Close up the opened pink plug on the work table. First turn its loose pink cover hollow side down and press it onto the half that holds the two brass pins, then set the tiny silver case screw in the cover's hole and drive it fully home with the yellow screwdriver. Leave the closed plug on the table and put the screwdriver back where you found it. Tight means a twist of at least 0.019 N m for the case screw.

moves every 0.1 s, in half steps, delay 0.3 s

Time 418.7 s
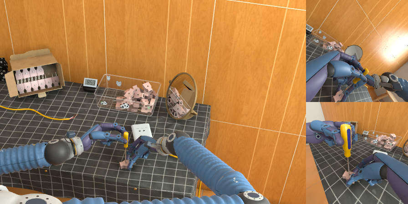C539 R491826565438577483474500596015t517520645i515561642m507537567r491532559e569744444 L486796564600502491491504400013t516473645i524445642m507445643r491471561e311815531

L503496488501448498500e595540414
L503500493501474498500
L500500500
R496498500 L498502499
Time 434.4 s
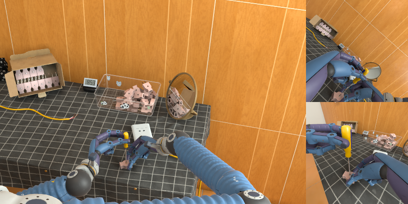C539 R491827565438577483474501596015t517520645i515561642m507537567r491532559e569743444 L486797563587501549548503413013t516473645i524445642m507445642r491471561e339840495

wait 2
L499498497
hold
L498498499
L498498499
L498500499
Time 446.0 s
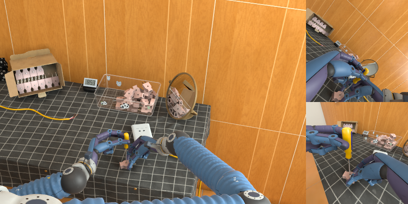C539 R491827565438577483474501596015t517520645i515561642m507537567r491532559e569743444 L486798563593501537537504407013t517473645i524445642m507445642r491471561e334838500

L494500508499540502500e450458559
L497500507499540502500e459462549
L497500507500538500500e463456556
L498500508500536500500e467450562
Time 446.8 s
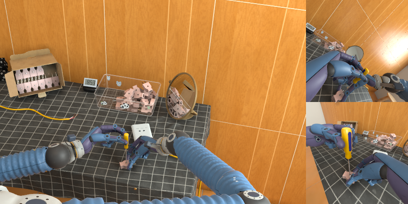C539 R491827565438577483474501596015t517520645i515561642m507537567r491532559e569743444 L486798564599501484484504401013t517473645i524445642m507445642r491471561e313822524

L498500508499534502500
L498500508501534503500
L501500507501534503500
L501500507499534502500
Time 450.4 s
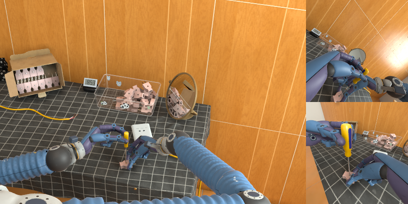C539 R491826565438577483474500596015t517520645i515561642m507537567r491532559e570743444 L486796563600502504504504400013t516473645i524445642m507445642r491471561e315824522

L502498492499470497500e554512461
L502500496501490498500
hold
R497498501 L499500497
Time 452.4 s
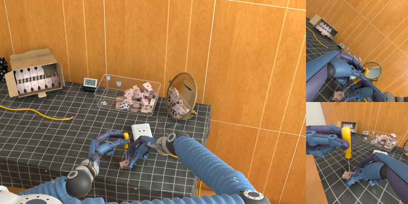C539 R491827565438577483474501596015t517520645i516561642m507537567r491532559e569743444 L486797563587501549548503413013t516473645i524445642m507445642r491471561e339840494

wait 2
L496500503500514500500
L496500505500530500500e450484545
L491500509500536500500
L494500508500538500500e435468567
L494500508500540500500e437460574
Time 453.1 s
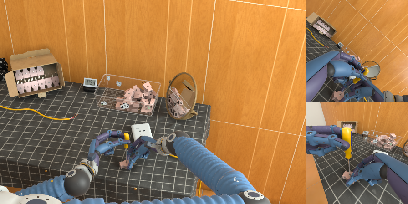C539 R491827565438577483474500596015t517520645i516561642m507537567r491532559e569743444 L486798563590501543543504410013t517473645i524445642m507445642r491471561e338840495

L494500508499540502500
L496500509499540502500e449458562
L496500509499540502500e457460553
L497500507500538500500e461452559
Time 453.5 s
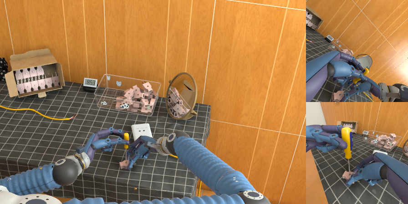C539 R491827565438577483474501596015t517519645i516561642m507537567r491532559e569743444 L486798563599500517517504402013t517473645i524445642m507445642r491471561e324834508

L496500509500536500500
L498500508499536502500
L498500510499534502500
L498500510499534502500
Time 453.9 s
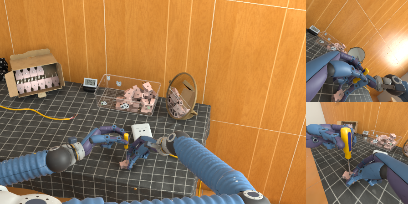C539 R491827565438577483474501596015t517520645i516561642m507537567r491532559e569743444 L486798563600501490490504401013t517473645i524445642m507445643r491471561e315825520

L498500508499534502500
L500500509500534500500
L501500507500534500500
L500500509501536503500
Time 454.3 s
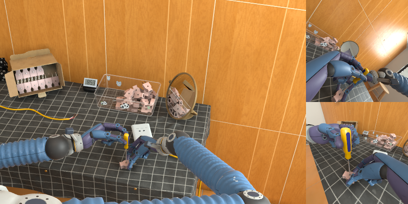C539 R491827565438577483474501596015t517520645i516561642m507537567r491532559e569743444 L486798564594501466466503406013t517473645i524445642m507445643r491471561e310811535

L500500509501534503500
L500500509499534502500
L501500507499534502500
L503498508501534503500
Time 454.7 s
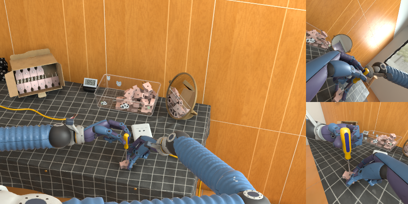C539 R491827565438577483474501596015t517520645i516561642m507537567r491532559e569743444 L486798564583501445445504417013t517473645i524445642m507445642r491471561e310795548

L504498506502536501500
L504500506502536501500e561442531
L505500504499536502500
L505498504501538503500
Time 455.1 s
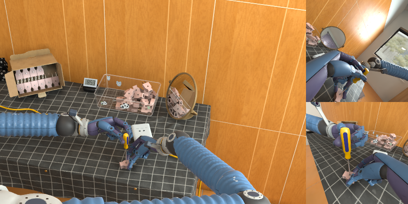C539 R491827565438577483474501596015t517520645i516561642m507537567r491532559e569743444 L486798565568501426426503432013t517473645i524445642m507445642r491471561e316781557

L505498504501538503500
L503498504502524501500
L500500500500510500500
R496496498
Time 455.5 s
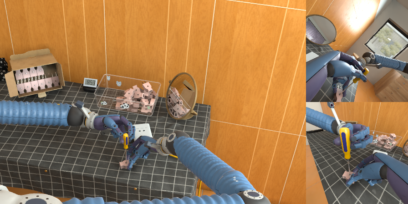C539 R491827565438577483474501596015t517520645i516561642m507537567r491532559e569743444 L487798565546501411411503454013t517473645i524445642m507445643r491471561e328771562

hold
hold
L498494499
L498490499
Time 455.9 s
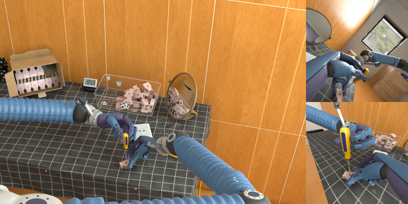C539 R491826565438577483474501596015t517520645i515561642m507537567r491532559e569743444 L487798565539501408408503461013t517473645i524445642m507445643r491471561e334768563

L497486501
L496486498502496501500
L491490496500476500500
L486494491500452500500
L484498488500434500500
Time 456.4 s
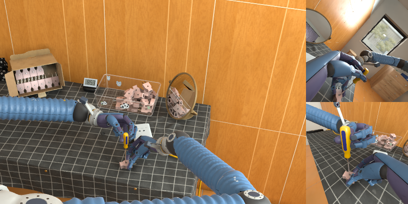C539 R491827565438577483474501596015t517520645i515561642m507537567r491532559e570743444 L487797565539501408408503461013t516473645i524445642m507445642r491471561e334767563

L485494484501426498500
L488498483499432497500
L490498484498440499500
R501498498 L492498485498442499500e493648393
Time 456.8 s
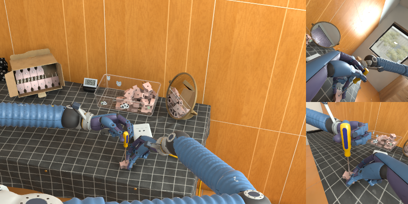C539 R491826565438577483474501596015t517520645i515561642m507537567r491532559e570743444 L486796565564502423423503436013t516473645i524445642m507445642r491471561e318774560

L494498484500436500500e516646382
L494498484501430498500e538632381
L498494481500424496500e566628370
R496498498 L501496478500418496500e603630347
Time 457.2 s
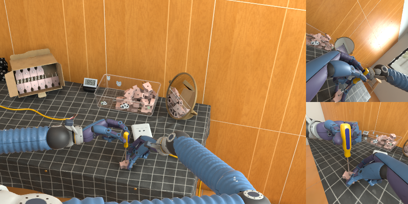C539 R491826565438577483474500596015t517520645i515561642m507537567r491532559e570743444 L486796564591502459459503409013t516473645i524445642m507445642r491471561e308802543

L502496477499416497500e628614341
L503494479499424497500e630580360
L502496486500444496500e604546401
L501500494501470498500
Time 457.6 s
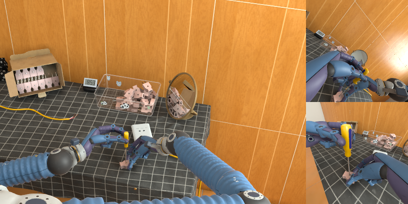C539 R491826565438577483474500596015t517520645i515561642m507537567r491532559e570743444 L486796563599502510510504401013t516473645i524445642m507445642r491471561e320828517

R497498501 L500500500
L499500502
hold
L499498497
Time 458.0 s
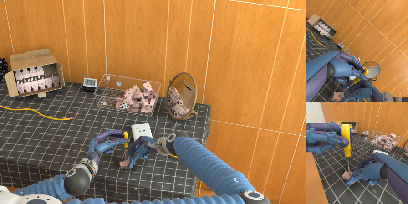C539 R491827565438577483474500596015t517520645i515561642m507537567r491532559e569743444 L486796562588501548548504412013t516473645i524445642m507445642r491471561e338839497

hold
hold
hold
hold
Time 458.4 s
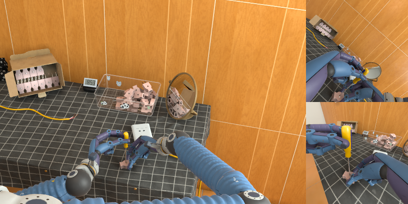C539 R491826565438577483474501596015t517520645i515561642m507537567r491532559e569743444 L486797563587501549548504413013t516473645i524445642m507445642r491471561e339839496

L498498499
hold
L498498499
L498498499
L498500499
L498502499
hold
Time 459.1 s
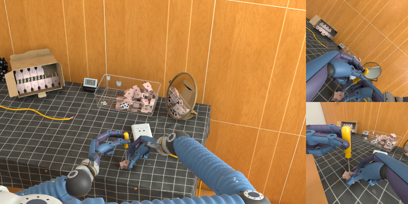C539 R491827565438577483474501596015t517520645i515561642m507537567r491532559e569743444 L486797563587501549549504413013t516473645i524445642m507445642r491471561e339839496

hold
hold
hold
hold
L496500503498514499500
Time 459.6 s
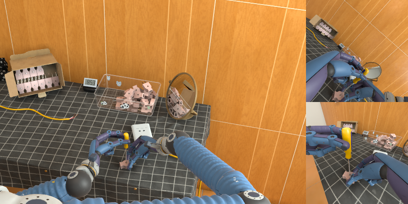C539 R491827565438577483474501596015t517520645i515561642m507537567r491532559e569743444 L486798563587501549549504413013t517473645i524445642m507445642r491471561e339839496

L495500506500530500500e448482544
L493500510500536500500e434472562
L494500508500538500500e436466565
L495500506500540500500e437462568
L494500508500540500500
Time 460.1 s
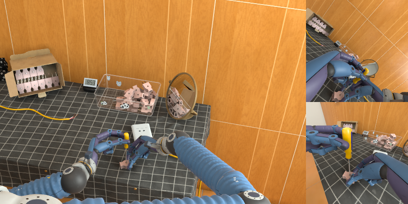C539 R491826565438577483474501596015t517520645i515561642m507537567r491532559e569743444 L486798563593501537537504407013t517473645i524445642m507445642r491471561e334838500

L494500508499540502500e450460559
L497500507499540502500e458462551
L497500507500538500500
L497500507500536500500e467448562
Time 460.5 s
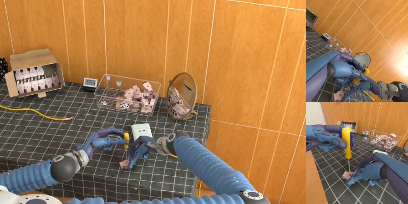C539 R491827565438577483474501596015t517519645i515561642m507537567r491532559e569743444 L486798563599501510510504401013t517473645i524445642m507445642r491471561e321831513

L498500508499536502500e472444564
L498500508499536502500e477434569
L498500508500534500500e480424575
L498500508500534500500e486416577
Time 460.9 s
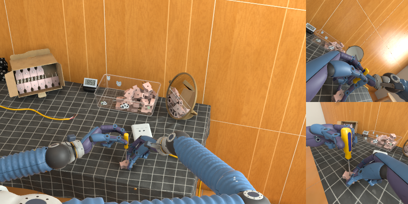C539 R491827565438577483474501596015t517519645i515561642m507537567r491532559e569743444 L486798564599501487487504401013t517473645i524445642m507445642r491471561e313822524

L499500506499536502500e494412574
L501500507499534502500
L501500507499534502500
L501500507501534503500e519416562
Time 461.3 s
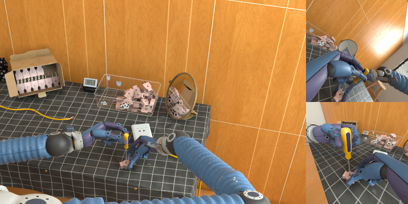C539 R491827565438577483474501596015t517519645i515561642m507537567r491532559e569743444 L486798564592501461461504408013t517473645i524445642m507445642r491471561e309808538

L500500509501534503500
L502500505499534502500
L504498506500534500500
L505498504502536501500
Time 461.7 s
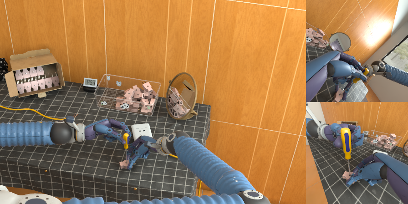C539 R491827565438577483474501596015t517519645i515561642m507537567r491532559e569743444 L486798564580501440440504420013t517473645i524445642m507445643r491471561e310791551

L504500506501536503500
L504500506499536502500
L505498504500538500500
L505498503502538501500
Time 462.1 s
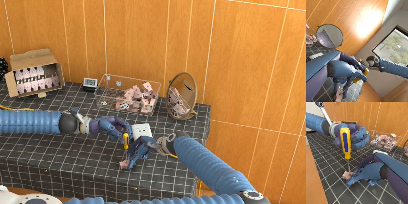C539 R491827565438577483474501596015t517520645i515561642m507537567r491532559e569744444 L486798565563501422422504438013t517473645i524445642m507445643r491471561e318779558

L504498502501524503500
hold
hold
hold
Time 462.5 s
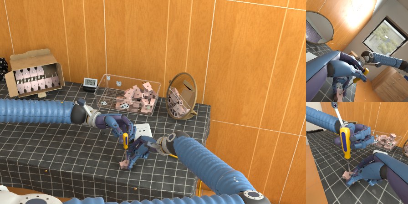C539 R491827565438577483474501596015t517519645i515561642m507537567r491532559e570743444 L487798565541501409409503459013t517473645i524445642m507445643r491471561e331770562

hold
L499494497
L499490497
L498486499
L498484499500496500500
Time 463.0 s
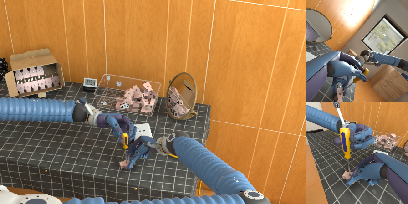C539 R491827565438577483474501596015t517520645i515561642m507537567r491532559e570743444 L486798565539501408408503461013t517473645i524445642m507445643r491471561e333769563

L494488495501476498500
L489494490501454498500
L484498488500436500500
L485496484498426499500
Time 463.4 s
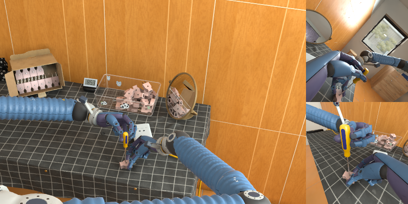C539 R491826565438577483474501596015t517520645i515561642m507537567r491532559e570743444 L487796565540502409409502460013t516473645i524445642m507445643r491471561e332768563

L486498482499430497500
L488500483500436500500
R499498497 L492500485500440500500e494646391
L495498482498434499500e518644382
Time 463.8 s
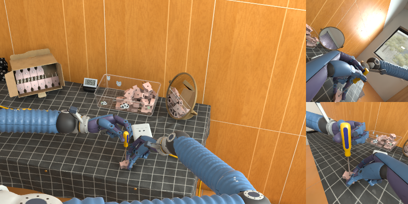C539 R491826565438577483474501596015t517520645i515561642m507537567r491532559e570743444 L486796565574502432432503426013t516473645i524445642m507445643r491471561e313781557

L495498482499428497500e540632382
L497496479500420496500e571630368
L501494478502414496500e609628348
R498498499 L504494478499418497500e629608348
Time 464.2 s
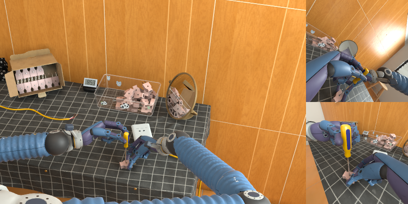C539 R491826565438577483474500596015t517520645i515561642m507537567r491532559e570743444 L486796564596503471471503404013t516473645i524445642m507445643r491471561e309809537

L505496480499428497500e627574370
L503498488499448497500e594540412
L501500494
L498502499501492498500
